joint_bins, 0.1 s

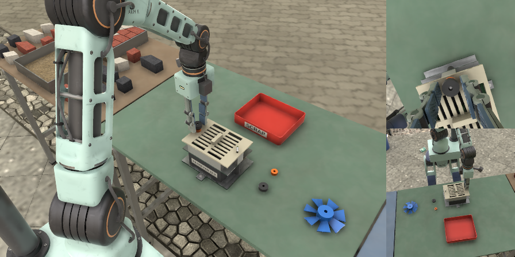R joints -28 21 -15 109 7 51 104, 464 126 131, 0 0 -100, 100 -7 0, 35. Torso joints 327. Base. Camera -88 -404 812, 52 52 -68, 67 -74 -6

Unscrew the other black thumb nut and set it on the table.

121 129 119 128 133 128 170 65 128 128 128 128
